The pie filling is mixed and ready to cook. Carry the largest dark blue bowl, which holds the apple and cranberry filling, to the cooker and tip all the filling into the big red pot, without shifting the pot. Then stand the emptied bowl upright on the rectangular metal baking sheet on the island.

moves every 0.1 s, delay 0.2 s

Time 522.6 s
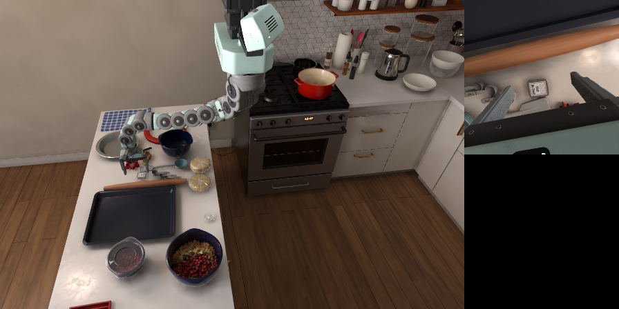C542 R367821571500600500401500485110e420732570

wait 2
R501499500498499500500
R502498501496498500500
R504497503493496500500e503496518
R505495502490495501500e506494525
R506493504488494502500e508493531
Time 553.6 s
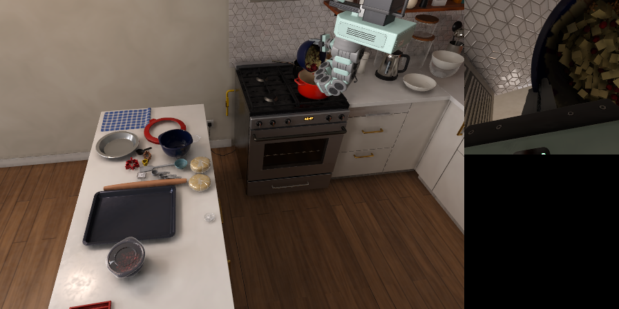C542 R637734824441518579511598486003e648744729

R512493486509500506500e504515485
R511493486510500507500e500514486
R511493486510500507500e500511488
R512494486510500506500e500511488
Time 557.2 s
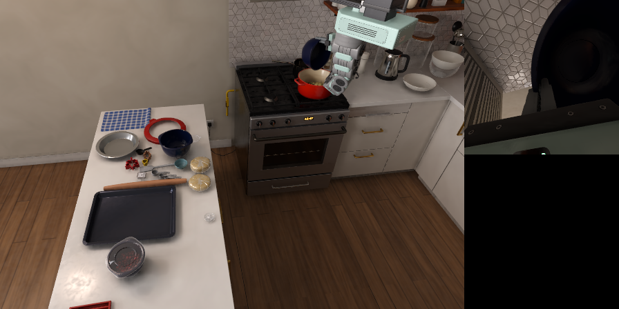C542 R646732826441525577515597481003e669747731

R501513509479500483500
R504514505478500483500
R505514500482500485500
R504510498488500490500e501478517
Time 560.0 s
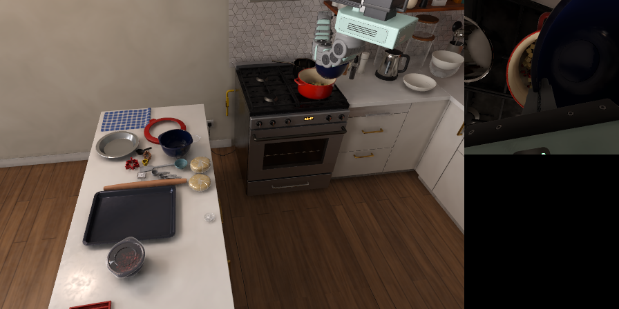C542 R656768815505600495562493422003e640695766

R500499499499500499500 B502502503
B506506509
R498499500 B511511516
B515515521
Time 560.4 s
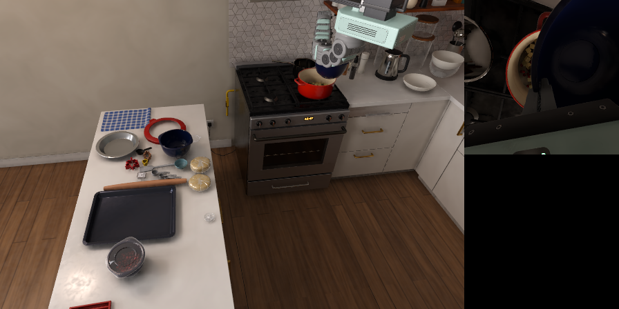C542 R653768815505600494563492422003e637694766

B519518526
B523521532
B526525538
B529530543
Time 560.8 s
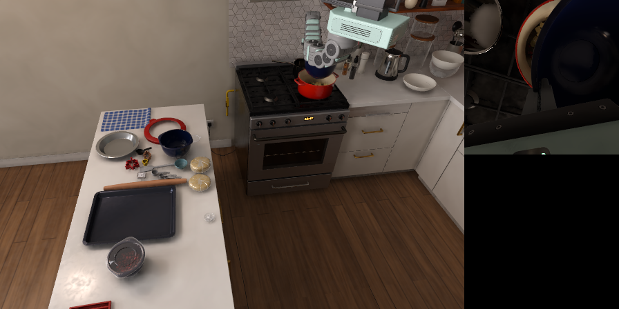C542 R632768814505600494567492427003e623694765

B532533547
B536536551
B538539556
B540542560
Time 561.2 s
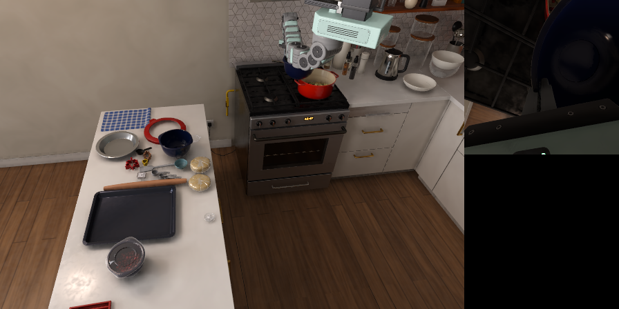C542 R583768805506600495578492438003e579694755

B542544563
B545546566
B547548569
B548550571
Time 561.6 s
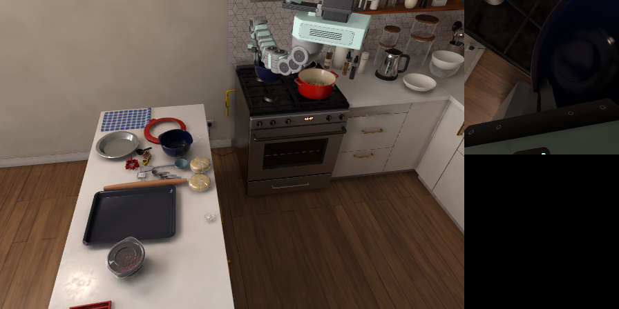C542 R526768785507600496588492454003e531694734

B548552573
B549553574
B550554575
B551554576
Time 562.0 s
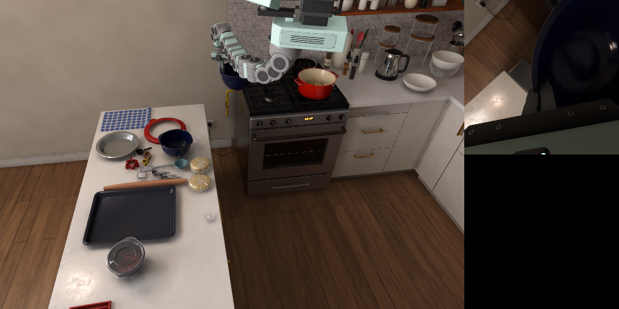C542 R473768754508600498596492472003e494694710

B551554576
B550553576
B549553575
B549552573
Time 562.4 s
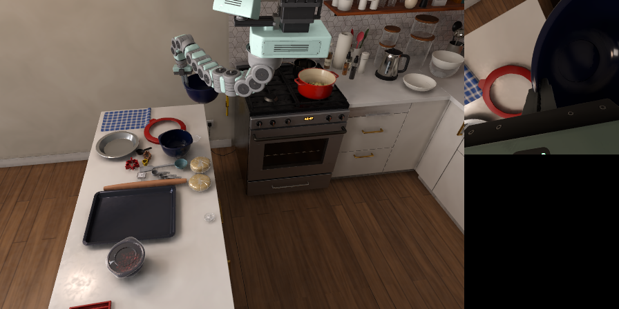C542 R419768704508600500600492494003e449694666

B548550571
B547548570
B545547567
B543545564
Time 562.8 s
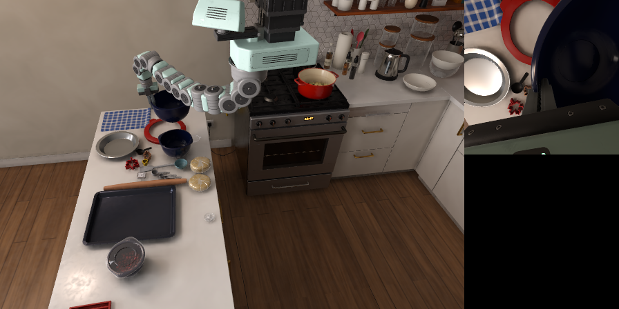C542 R379768645508600502598492516003e417694614

B540542560
B538539556
B536537552
B533533548
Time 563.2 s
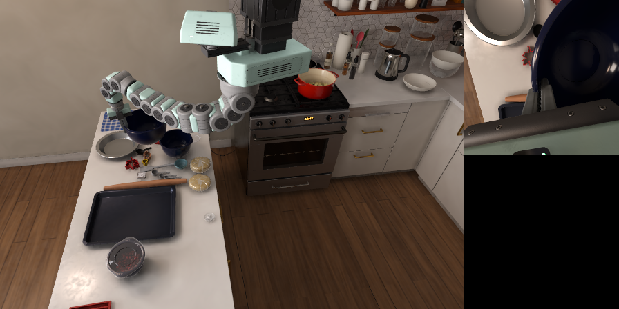C542 R356768589507600503593492535003e398694565

B530530544
B526526539
B523523533
B519519527
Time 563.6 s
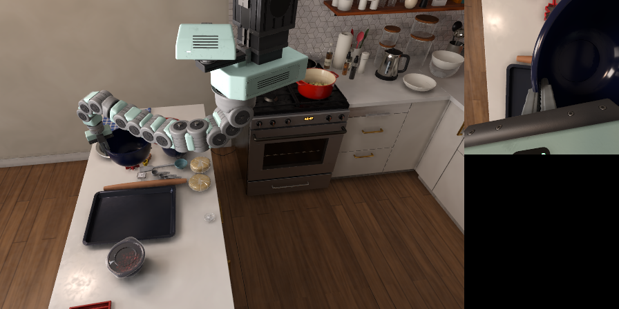C542 R345768540507600504587492549003e391694517

B516515522
B512510517
B508506511
B503503505
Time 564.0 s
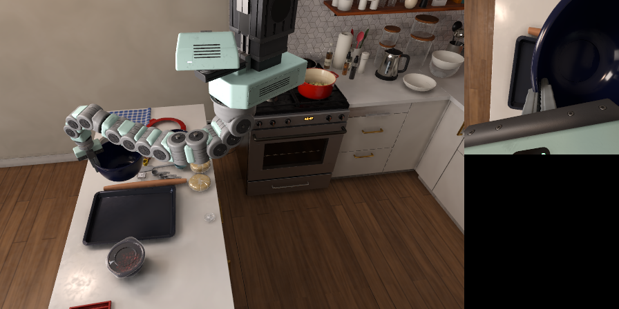C542 R343768519507600504584492554003e390694501

hold
hold
hold
hold
